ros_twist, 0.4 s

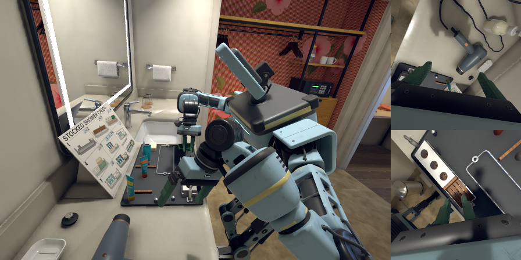R 391 -53 113, 1 30 -95, 84 -52 -15, 26. L 461 357 208, 41 0 -91, 85 37 38, 110. Base. Camera 509 704 567, -17 -90 -41, -99 15 8

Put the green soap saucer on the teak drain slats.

right_twist: {linear: {x: -0.013, y: -0.186, z: 0.000}, angular: {x: -0.33, y: 0.24, z: -1.01}}
right_gripper: {position: 0.026}
left_twist: {linear: {x: 0.000, y: 0.000, z: 0.000}, angular: {x: 0.00, y: 0.00, z: 0.00}}
left_gripper: {position: 0.110}
cmd_vel: {linear: {x: 0.000, y: 0.000}, angular: {z: 0.000}}
